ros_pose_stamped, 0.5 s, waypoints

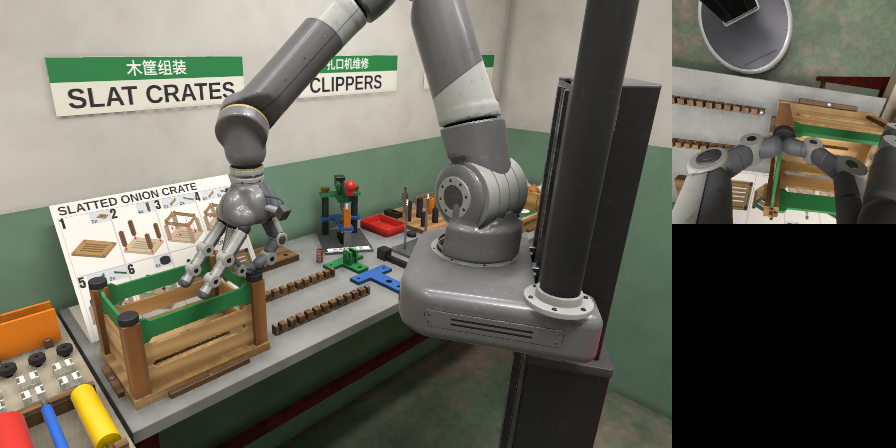R 457 75 177, 0 0 -100, 43 90 0, 0, tips 0 -13 159, 30 125 157, 0 8 160, -30 125 157. Base. Camera 54 801 570, 29 -89 -34, -95 -31 0
pose: {position: {x: 0.4572, y: 0.0749, z: 0.1775}, orientation: {x: 0.221, y: 0.975, z: 0.000, w: 0.001}}
gripper: {position: 0.0000}
thumb: {thumb_x: 0.0000, thumb_y: -0.0134, thumb_z: 0.1585}
index: {index_x: 0.0303, index_y: 0.1250, index_z: 0.1568}
middle: {middle_x: 0.0000, middle_y: 0.0076, middle_z: 0.1604}
ring: {ring_x: -0.0303, ring_y: 0.1248, ring_z: 0.1568}
base: {forward: 0.0000, left: 0.0000, turn_left: 0.000}

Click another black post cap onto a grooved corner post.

pose: {position: {x: 0.4575, y: 0.0752, z: 0.1589}, orientation: {x: 0.221, y: 0.975, z: -0.001, w: 0.001}}
gripper: {position: 0.0005}
thumb: {thumb_x: 0.0000, thumb_y: -0.0072, thumb_z: 0.1549}
index: {index_x: 0.0303, index_y: 0.1164, index_z: 0.1643}
middle: {middle_x: 0.0000, middle_y: -0.0028, middle_z: 0.1548}
ring: {ring_x: -0.0303, ring_y: 0.1164, ring_z: 0.1638}
